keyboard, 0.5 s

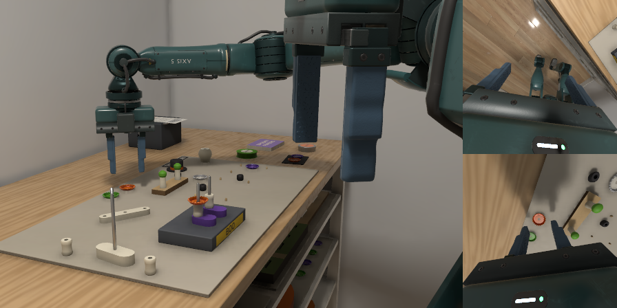R -209 260 965, 0 100 -1, 97 0 24, 44. L 73 80 367, 0 100 0, -14 0 99, 110. Base. Camera 1165, 0 24 97, 100 0 0

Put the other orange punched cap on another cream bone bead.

R> a1 f13 w3
